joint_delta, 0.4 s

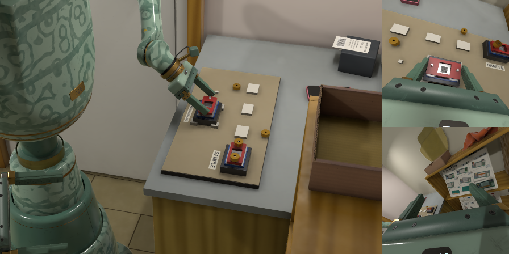R joints -24 48 40 106 -71 62 -61, 407 -446 384, 80 60 -10, 52 -76 -37, 110. L joints 5 63 -63 116 -7 -68 -59, 343 338 67, 73 14 -66, 20 -98 0, 79. Torso joints 453. Base. Camera 860 -967 1071, -31 72 -62, 92 40 1

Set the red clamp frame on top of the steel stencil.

L500495499491494505501497 B500500500
